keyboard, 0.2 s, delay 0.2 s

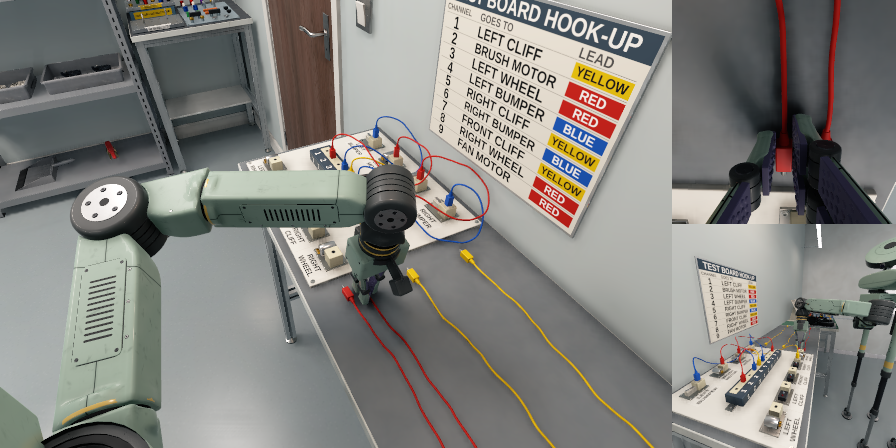R 34 569 466, -10 98 20, -90 0 -44, 12. Base. Camera 593, -3 66 75, 100 4 0

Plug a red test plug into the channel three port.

> d2 r34 w4 k1 q5 x12
